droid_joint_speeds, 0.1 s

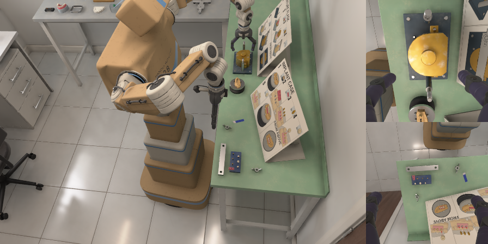R joints 130 24 -105 105 -84 36 78, 358 -197 377, 0 0 -100, 0 100 0, 126, tips 0 -74 146, 0 74 147. L joints 100 56 -120 96 -67 3 -45, 374 427 134, 1 0 -100, 99 12 1, 91, tips 0 54 146, 0 -54 147. Torso joints 636. Base. Camera 528 -909 1384, -24 52 -82, 96 25 -12

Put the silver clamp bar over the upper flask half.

[0.01, -0.01, 0.00, -0.01, -0.01, 0.01, -0.01, 0.00, 0.000, 0.000, 0.000, 0.000, 0.000, 0.000, 0.06, -0.34, 0.25, 0.36, -0.22, 0.01, 0.68, 0.28, 0.000, 0.000, 0.000, 0.000, 0.000, 0.000, -0.004, 0.000, 0.000, 0.00]
